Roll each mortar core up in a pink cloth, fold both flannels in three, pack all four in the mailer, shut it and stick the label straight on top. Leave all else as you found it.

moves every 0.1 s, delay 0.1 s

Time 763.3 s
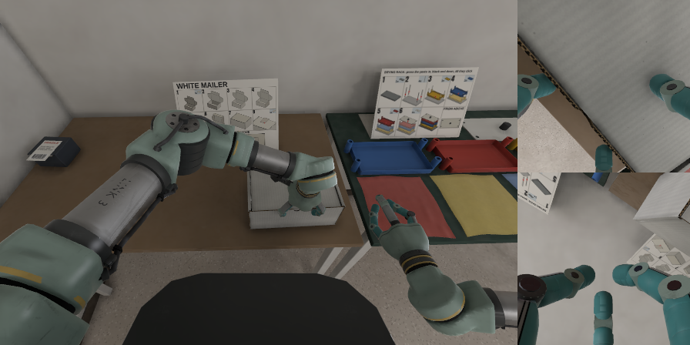C550 R579625329499520598400503498020t500482646i516509646m484509647e638579256 L530650345500596528499472596091t500553646i547472647m454474647e464568324 E500550

Li498504500
Li498504500
hold
L499498498
L499496497i497505500
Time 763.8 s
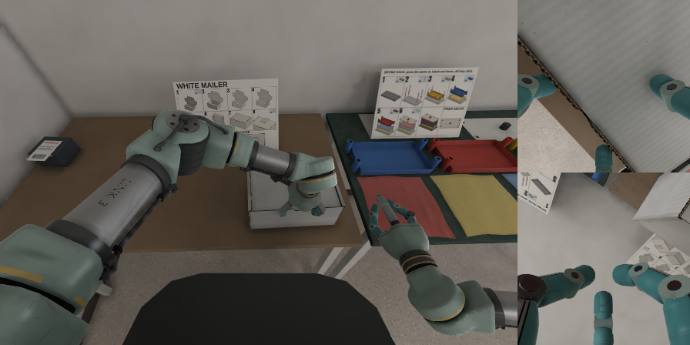C550 R579625329499520598400503498020t500482646i516509646m484509647e638579256 L530650345500596528499472596091t500553646i546473647m454474647e464568324 E500550

L499491496499500500500
L499485495498500500500
L498479496496500500500i498503499
L496474497495500500500
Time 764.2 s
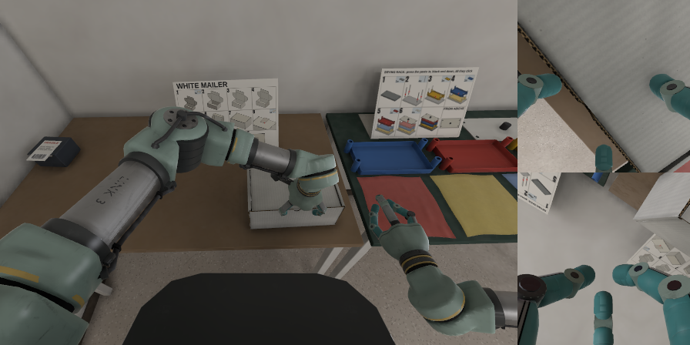C550 R579625329499520598400503498020t500482646i516509646m484509647e638579256 L530647343500596526498474596088t500553646i544476647m454474647e464566324 E500550

L494471497494500500500i501498500
L491468497494501500500i502496500
L482467497494500500500
L472467497494500500500i502498500
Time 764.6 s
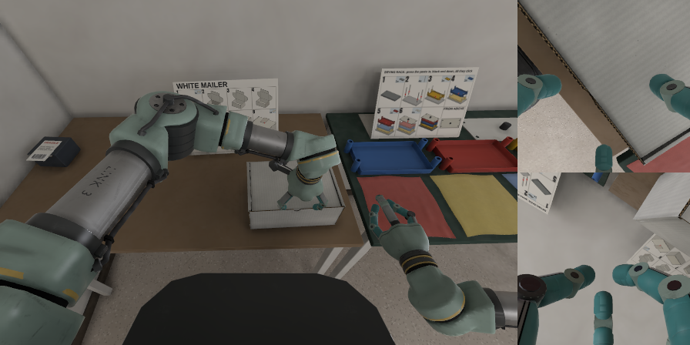C550 R579625329499520598400503498020t500482646i516509646m484509647e638579256 L528637343501598520499480598089t500553646i544475646m454474647e461560325 E500550

L464470496494500500500
L461472497494500500500
L465478497495500500500
L473483497496500500500
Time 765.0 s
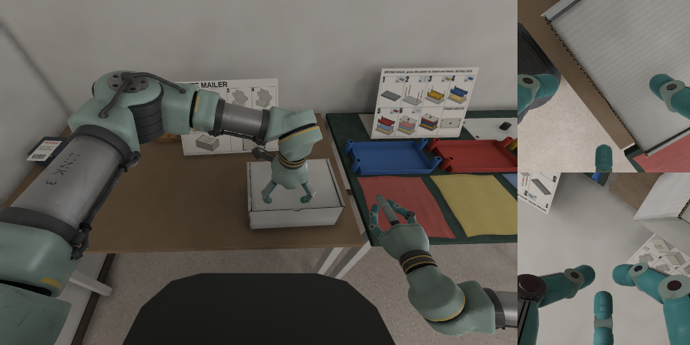C550 R579625329499520598400503498020t500482646i516509646m484509647e638579256 L516627342501599513499487599090t500553646i546474646m454474647e449552327 E500550

L484490498
hold
hold
hold
